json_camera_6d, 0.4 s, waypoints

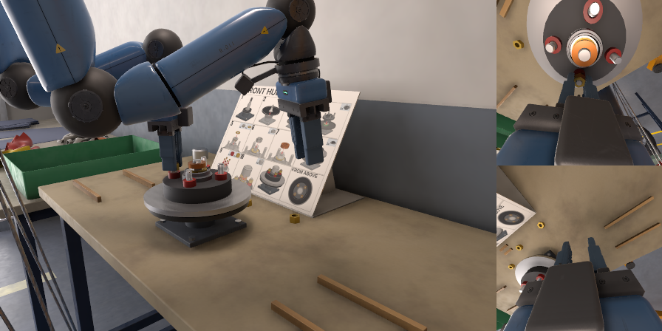R 101 -20 651, 17 94 30, 27 25 -93, 34. L -156 -6 797, 2 96 27, -19 27 -94, 20. Base. Camera 341, -2 -96 -26
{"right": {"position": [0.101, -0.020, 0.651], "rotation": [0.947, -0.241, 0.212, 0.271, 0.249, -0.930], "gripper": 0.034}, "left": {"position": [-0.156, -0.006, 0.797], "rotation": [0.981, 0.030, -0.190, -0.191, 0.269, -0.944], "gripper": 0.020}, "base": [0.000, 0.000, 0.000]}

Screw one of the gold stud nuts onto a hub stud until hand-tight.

{"right": {"position": [0.102, -0.020, 0.650], "rotation": [0.947, -0.241, 0.212, 0.271, 0.250, -0.929], "gripper": 0.034}, "left": {"position": [-0.154, -0.005, 0.796], "rotation": [0.498, 0.216, -0.840, -0.867, 0.151, -0.475], "gripper": 0.000}, "base": [0.000, 0.000, -0.001]}
